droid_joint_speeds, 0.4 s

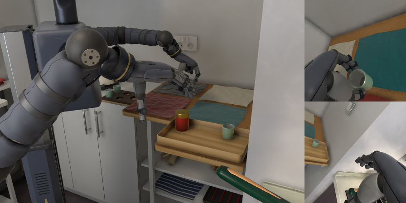R joints 122 139 -73 132 115 -80 -15, 238 -450 1173, 33 8 -94, 92 22 34, 96, tips 15 -12 123, 21 106 124, 4 106 125, -13 107 122, -28 104 102. L joints 81 49 -83 115 54 -71 58, 547 149 1008, 0 0 -100, -98 21 0, 35, tips 15 -20 124, 24 -70 125, 6 -68 125, -10 -43 56, -22 -42 51. Torso joints 722. Base. Camera 59 -1021 1421, 24 90 -37, 96 -27 -3

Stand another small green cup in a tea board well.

[0.00, 0.00, 0.00, 0.00, 0.00, 0.00, 0.00, 0.00, 0.000, 0.000, 0.000, 0.000, 0.000, 0.000, 0.000, 0.000, 0.000, 0.000, 0.000, 0.000, 0.000, 0.000, 0.000, -0.07, 0.68, 0.05, 0.21, 0.14, 0.21, -0.25, 0.79, 0.000, 0.000, 0.000, 0.000, 0.000, 0.000, 0.000, 0.000, 0.000, 0.000, 0.000, 0.000, 0.000, 0.000, 0.000, -0.001, 0.000, 0.000, 0.000]
